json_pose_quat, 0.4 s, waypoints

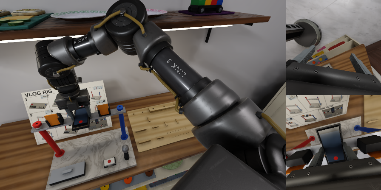R 592 -83 257, 3 -1 -100, -37 -93 0, 57. L 355 411 295, 0 0 -100, 89 46 0, 110. Base. Head -38 38. Camera 118 -53 679, 61 -49 -62, -62 -78 0
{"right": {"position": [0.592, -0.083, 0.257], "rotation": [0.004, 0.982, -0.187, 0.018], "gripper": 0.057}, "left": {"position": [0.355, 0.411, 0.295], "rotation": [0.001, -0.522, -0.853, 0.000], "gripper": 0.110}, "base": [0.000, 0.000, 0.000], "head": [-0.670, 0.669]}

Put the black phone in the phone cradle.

{"right": {"position": [0.592, -0.083, 0.256], "gripper": 0.072}}
